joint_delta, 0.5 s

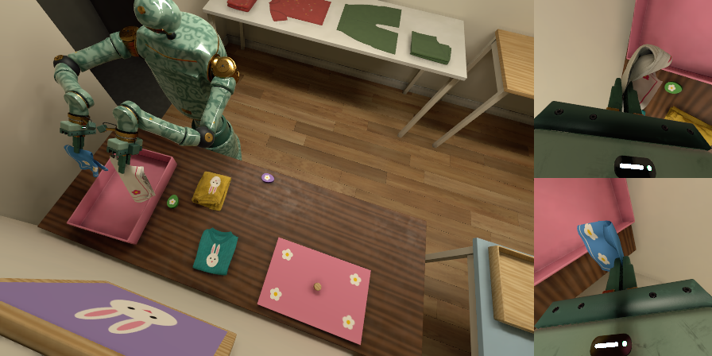R joints 91 42 -77 106 74 -93 2, 625 -190 266, 72 1 -70, 70 0 72, 2. L joints 76 8 -38 93 69 -132 -2, 643 94 339, 71 0 -70, -70 0 -71, 5. Torso joints 311. Base. Camera 813 707 1124, -41 -12 -90, -38 92 5

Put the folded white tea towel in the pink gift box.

R501498499500501497502498 L499502502502502499500495 B504475500
